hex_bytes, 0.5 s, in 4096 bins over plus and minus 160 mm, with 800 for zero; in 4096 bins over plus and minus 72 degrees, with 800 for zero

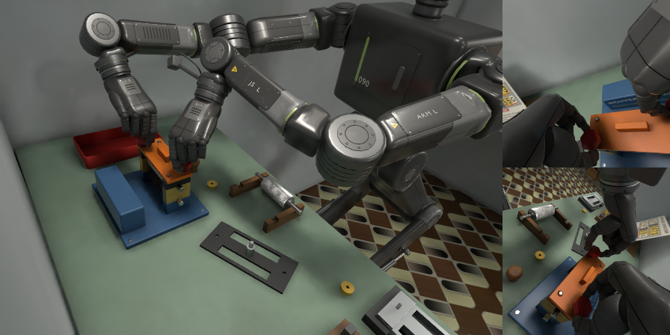R -190 405 607, 0 100 0, 75 0 -66, 14, tips 16 26 124, 15 67 126, 7 44 63, -10 42 56, -22 42 51. L -83 405 532, -1 100 0, 39 0 92, 14, tips 13 -26 124, 15 -66 125, 6 -44 63, -10 -42 56, -22 -41 51. Base. Camera 544, 9 60 80, 99 -14 0

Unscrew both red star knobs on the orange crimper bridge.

7FD8078077FB803A80D007FB6D384C7CE94A8718007FF80F80080080080080080081080880480A7FAA81D087B193F85F7D46E085780081580980B820809800800800800800800
